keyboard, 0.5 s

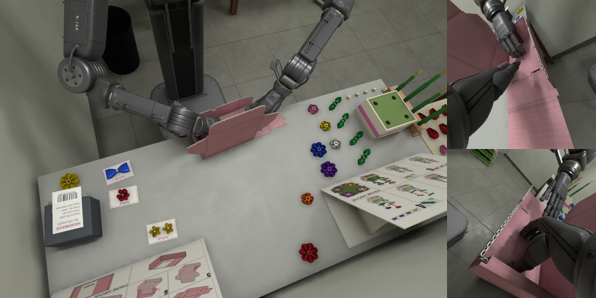R 15 790 376, 1 100 0, 92 -1 39, 62, tips 13 0 104, 18 76 105, 3 75 105, -11 77 102, -23 77 91. L 192 777 451, 1 100 0, 72 -1 69, 25, tips 47 -87 63, 23 -121 80, 3 -129 86, -15 -122 81, -33 -102 74. Base. Camera 1584, 7 93 37, 100 -7 0

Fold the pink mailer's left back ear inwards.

R> x3 L> a6 r17 s10 q4 x1 middle 0 0 -1 ring 0 1 0 little 0 -1 -1
